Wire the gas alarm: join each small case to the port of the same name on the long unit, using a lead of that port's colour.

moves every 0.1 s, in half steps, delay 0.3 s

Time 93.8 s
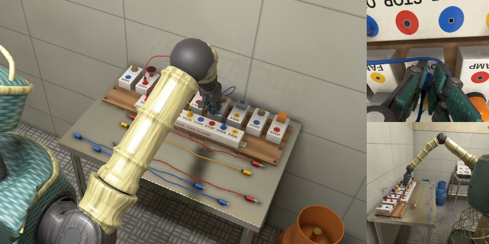C547 R543814570523594525430498571013e513675472

R500498500
hold
R499498498
hold
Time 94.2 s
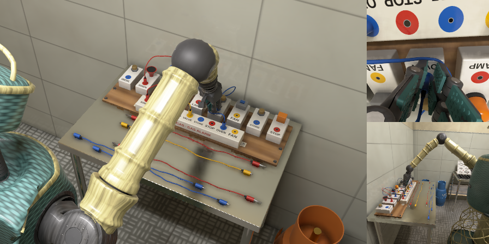C547 R543814570522595524430499571013e515675471

R499498498499500498510
hold
hold
hold
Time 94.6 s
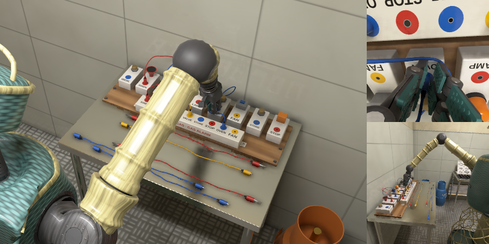C547 R543814570522595524430499571016e515675471

R500496500
R496482498
R490464492500500500507
R482432483
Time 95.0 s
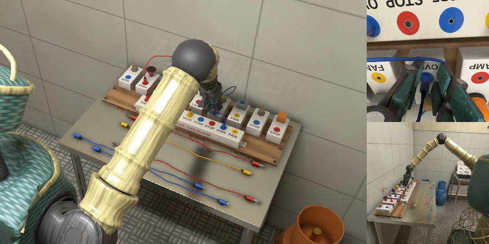C547 R543813570523595523430499571023e514675471

R479404475e494436447
R477384465492494498500e501434432
R484384453480484499500e509442430
R500402433466474496500e519458433
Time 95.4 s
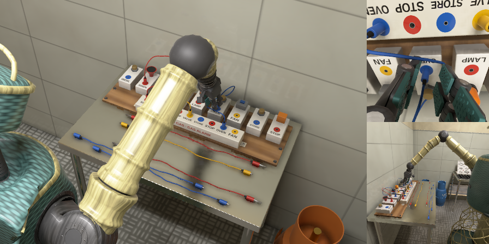C547 R540800567523594524430499571030e512665464

R519428416457466492500
R534460406450460492500
R543484405445456493500
R547502410442454492500e513510498
